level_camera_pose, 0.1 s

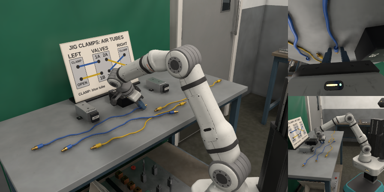R -31 583 1109, 46 82 35, -60 0 80, 28. Base. Camera 598, -1 43 90, 100 3 0
R492646527546582535440500580028 B500500500

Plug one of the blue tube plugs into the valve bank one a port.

R492646527546582535440500580000
